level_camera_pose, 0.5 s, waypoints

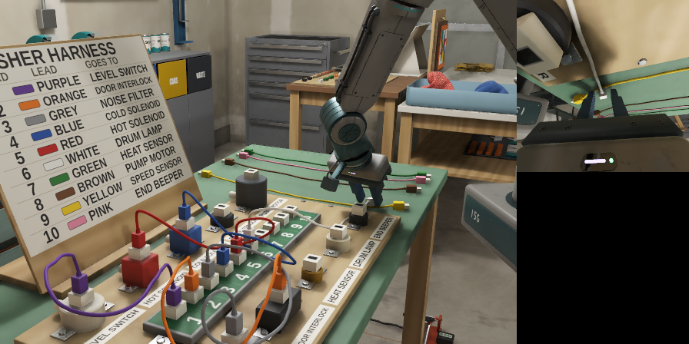R 229 394 1069, 35 82 45, -80 1 61, 29. Base. Camera 417, 0 30 95, 100 0 0
R557599517535582545420501561029 B500500500

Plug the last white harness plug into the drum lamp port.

R557599517535582545421501561000
